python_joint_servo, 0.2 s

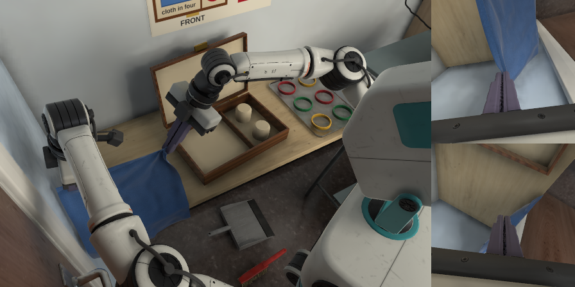R joints 122 1 -101 60 -59 69 149, 555 116 1004, 26 39 -88, -96 6 -26, 2. L joints 125 30 -117 52 -73 89 -98, 638 343 1005, 29 12 -95, -88 43 -21, 3. Torso joints 199. Base. Camera 129 434 1652, 41 -48 -77, -75 -67 2
right.servo_j([2.122, 0.021, -1.759, 1.052, -1.025, 1.208, 2.597])
right.gripper.move(0.002)
left.servo_j([2.188, 0.526, -2.048, 0.903, -1.277, 1.546, -1.712])
left.gripper.move(0.003)
torso.move(0.199)
base.move(0.000, 0.000, 0.000)

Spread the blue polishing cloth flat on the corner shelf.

right.servo_j([2.086, -0.019, -1.830, 0.989, -1.109, 1.168, 2.558])
right.gripper.move(0.003)
left.servo_j([2.092, 0.456, -2.038, 0.808, -1.308, 1.435, -1.713])
left.gripper.move(0.005)
